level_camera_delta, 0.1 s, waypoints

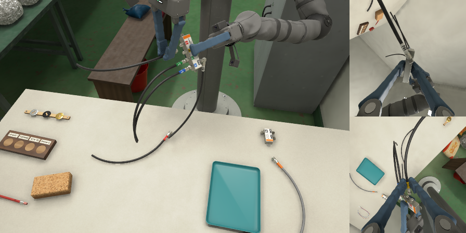R -38 421 550, -10 99 -9, -65 0 76, 6. L 32 449 593, -76 -12 -64, 54 -66 -52, 16. Camera 753, -3 78 62, 100 4 0

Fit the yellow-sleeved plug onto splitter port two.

R507506497500500500496 L500500500500499500484
